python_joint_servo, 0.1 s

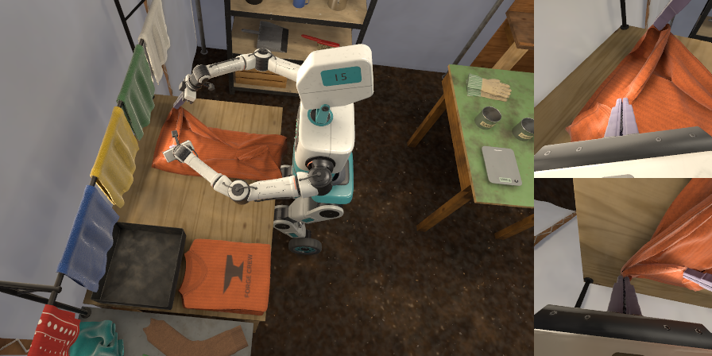R joints 82 30 -74 67 63 -68 30, 721 -201 896, 55 8 -83, -14 99 0, 2. L joints 75 12 -78 49 -91 47 -23, 711 -4 821, 42 -53 -74, -79 -62 0, 2. Torso joints 282. Base. Camera 264 866 2304, -1 -46 -89, -99 -9 6
right.servo_j([1.432, 0.523, -1.300, 1.177, 1.100, -1.188, 0.518])
right.gripper.move(0.002)
left.servo_j([1.315, 0.217, -1.360, 0.848, -1.592, 0.821, -0.405])
left.gripper.move(0.002)
torso.move(0.282)
base.move(0.000, 0.000, 0.000)

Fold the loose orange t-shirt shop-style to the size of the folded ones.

right.servo_j([1.432, 0.523, -1.300, 1.175, 1.101, -1.187, 0.515])
right.gripper.move(0.000)
left.servo_j([1.326, 0.198, -1.363, 0.819, -1.594, 0.832, -0.401])
left.gripper.move(0.000)
